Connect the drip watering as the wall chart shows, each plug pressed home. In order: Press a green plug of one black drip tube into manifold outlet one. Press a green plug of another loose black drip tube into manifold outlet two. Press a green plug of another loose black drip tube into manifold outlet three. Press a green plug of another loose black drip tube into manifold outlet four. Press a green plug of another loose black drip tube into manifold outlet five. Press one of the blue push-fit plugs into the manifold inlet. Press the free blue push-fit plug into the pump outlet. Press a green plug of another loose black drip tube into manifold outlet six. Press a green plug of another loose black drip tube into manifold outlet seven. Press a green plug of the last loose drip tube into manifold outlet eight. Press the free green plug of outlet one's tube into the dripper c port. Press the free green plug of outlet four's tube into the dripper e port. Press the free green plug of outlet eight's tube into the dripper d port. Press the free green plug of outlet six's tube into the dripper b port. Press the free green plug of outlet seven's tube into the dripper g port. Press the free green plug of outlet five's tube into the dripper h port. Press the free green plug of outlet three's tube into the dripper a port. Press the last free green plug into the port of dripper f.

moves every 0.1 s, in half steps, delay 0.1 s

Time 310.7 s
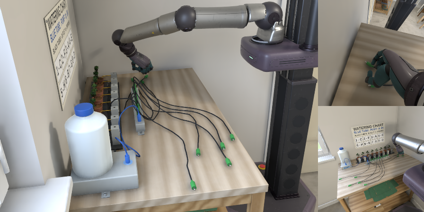C526 R474645653484591539598520492011t517529606i517565608m506544574r490540566l479539559e529567593

R524522504498524488500
R530538506498532484500
R524542506498532486500t500503500i500495500
R518540504498522490500
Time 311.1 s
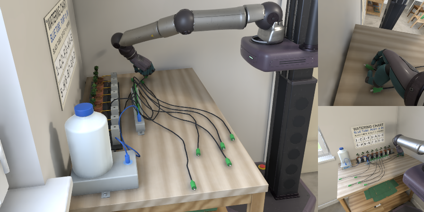C526 R479650654498592540596512476010t517529606i518565608m506544574r490540566l479539559e528574602

R510532502t500503500i501495500
R506522500t500503500i501495500
R502514500i501495500
Rt500503500i500495500
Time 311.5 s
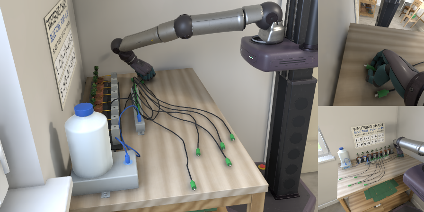C526 R480655654502592540595510472003t517533606i519558608m506544574r490540566l479539559e528579606

Rt500503498i500496498m500500499
Rt502515492i503486492m500500497r500500498l500500498
Rt503524485i505479485r500500497
Rt504525484i506477484m500500497l501500497
